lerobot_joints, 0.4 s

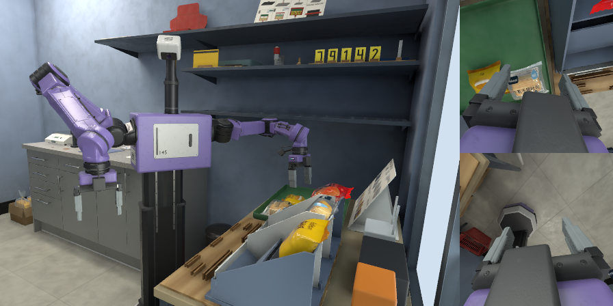R joints 160 44 6 119 -38 -65 46, 433 -328 1030, 0 0 -100, 0 -100 0, 94. L joints 67 99 114 117 -60 -98 62, 413 458 1033, 14 2 -99, 21 -98 1, 94. Torso joints 810. Base. Camera 1302 -370 1359, -87 47 -17, 47 88 3
{"right_j1.pos": 160.0, "right_j2.pos": 43.9, "right_j3.pos": 5.9, "right_j4.pos": 118.6, "right_j5.pos": -38.0, "right_j6.pos": -65.0, "right_j7.pos": 46.2, "right_grip.pos": 100, "left_j1.pos": 66.7, "left_j2.pos": 98.9, "left_j3.pos": 113.7, "left_j4.pos": 117.5, "left_j5.pos": -60.4, "left_j6.pos": -98.0, "left_j7.pos": 61.7, "left_grip.pos": 100, "t1.pos": 810.3, "forward.pos": 0.0, "left.pos": 0.0, "turn_left.pos": 0.0}

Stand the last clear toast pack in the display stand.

{"right_j1.pos": 160.0, "right_j2.pos": 43.9, "right_j3.pos": 5.9, "right_j4.pos": 118.6, "right_j5.pos": -38.0, "right_j6.pos": -65.0, "right_j7.pos": 46.2, "right_grip.pos": 100, "left_j1.pos": 63.4, "left_j2.pos": 102.2, "left_j3.pos": 105.1, "left_j4.pos": 123.6, "left_j5.pos": -65.2, "left_j6.pos": -91.0, "left_j7.pos": 42.7, "left_grip.pos": 100, "t1.pos": 810.3, "forward.pos": -0.2, "left.pos": 0.0, "turn_left.pos": 0.0}
